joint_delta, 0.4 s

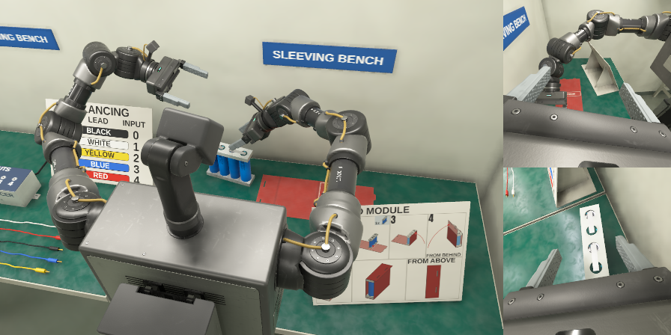R joints 91 6 -107 62 -29 28 -101, 652 89 210, 4 74 -67, 99 -9 -5, 87. L joints 79 44 -41 92 -68 44 -124, 534 159 486, -10 -97 -24, -98 14 -17, 110. Torso joints 820. Base. Camera -385 -274 1185, 67 21 -71, 24 -97 -6

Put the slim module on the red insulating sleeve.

R483468496491506429513500 L500500500500500499501500 B500500500
